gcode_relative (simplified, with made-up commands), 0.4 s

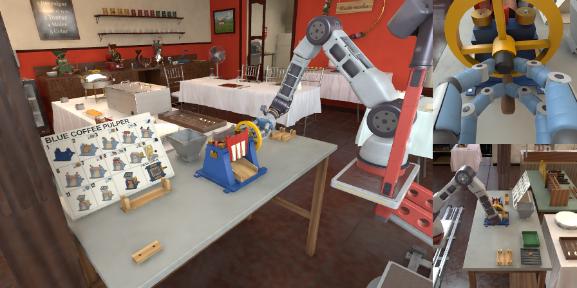R 780 175 124, 0 88 -47, 100 0 -1, 16, tips 18 -16 147, 18 16 146, -18 7 143, -18 -5 143. Base. Camera 108 1061 550, 67 -64 -38, -70 -71 -3

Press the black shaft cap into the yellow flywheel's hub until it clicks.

G91 G1 X0.8 Y4.0 Z0.4 A0.0 B0.0 C0.0 S0.7
M100 (thumb) -0.5 10.4 -7.2
M100 (index) 0.0 -15.0 -12.1
M100 (middle) 0.0 -14.5 -11.2
M100 (ring) 0.0 15.2 -11.2
